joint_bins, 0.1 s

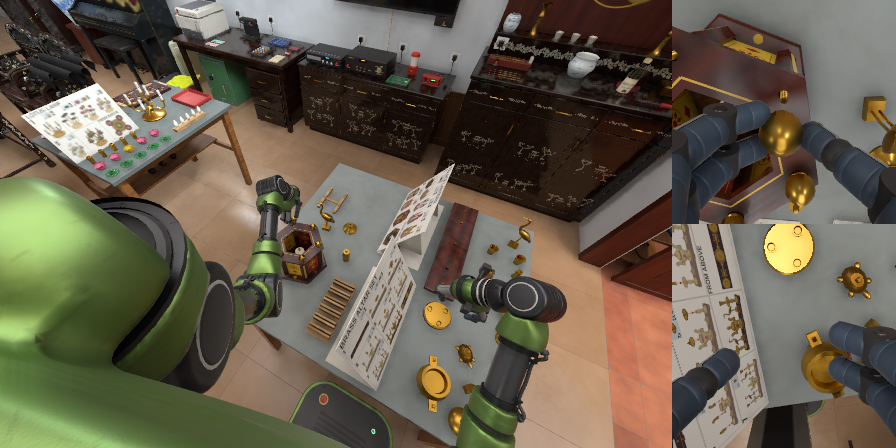R joints -5 1 127 39 -106 115, 464 -126 1146, 17 -2 -99, -9 -100 0, 53, tips 0 -36 145, 12 35 146, -12 34 146. L joints 31 20 78 22 -64 145, 589 486 1012, -1 -1 -100, 100 0 -1, 16, tips 0 17 146, 12 -17 146, -12 -16 147. Torso joints 822. Base. Head 28 53. Camera 101 37 1820, 53 28 -80, 47 -88 0

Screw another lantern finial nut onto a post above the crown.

128 128 128 128 128 128 108 128 128 128 128 128 128 128 128 128 128 128 127 128 128 128 3 128 128 128 128 128 128 128 128 128 128 128 128 128 128 128
